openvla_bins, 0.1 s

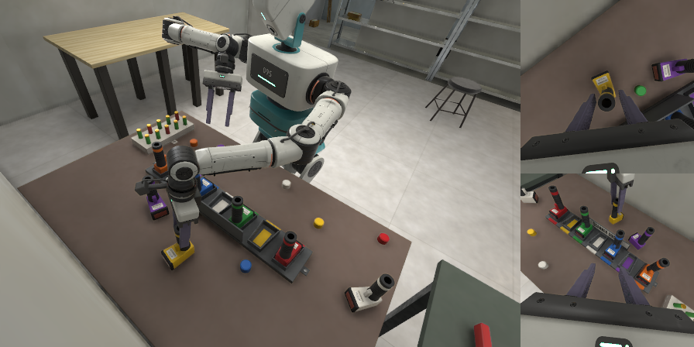R -151 -184 907, -15 98 13, -99 -15 2, 56. L -223 169 714, -21 74 64, -46 -65 60, 55. Base. Camera 747, 9 -71 -70

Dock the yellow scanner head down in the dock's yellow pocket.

128 128 128 128 128 128 112 128 128 128 128 128 128 30 128 128 128
